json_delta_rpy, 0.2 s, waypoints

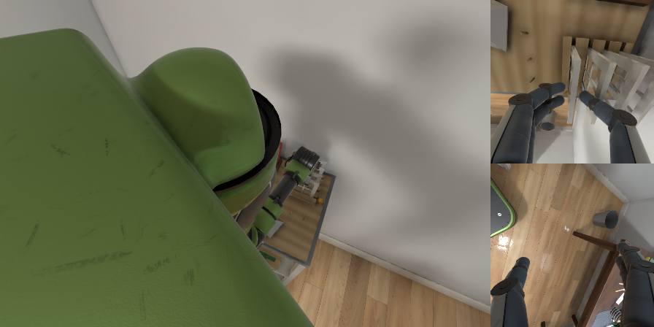R 340 -317 110, 40 -15 -90, 85 -31 43, 126, tips 0 -75 146, 12 74 147, -12 74 147. L 502 441 159, 12 -8 -99, 74 67 4, 21, tips 0 19 145, 12 -19 146, -12 -19 147. Base. Head 68 55. Camera 60 68 998, 22 54 -82, 93 -38 0

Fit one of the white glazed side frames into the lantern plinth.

{"right": {"position": {"x": -0.1, "y": 0.0, "z": 0.0}, "index": {"index_x": 0.0, "index_y": -0.1, "index_z": 0.0}, "middle": {"middle_x": 0.0, "middle_y": -0.1, "middle_z": 0.0}}, "left": {"position": {"x": 0.1, "y": 0.1, "z": 0.0}, "grip": 0.10, "thumb": {"thumb_x": 0.0, "thumb_y": -4.0, "thumb_z": 0.0}, "index": {"index_x": 0.0, "index_y": 4.0, "index_z": 0.0}, "middle": {"middle_x": 0.0, "middle_y": 5.0, "middle_z": 0.0}}}
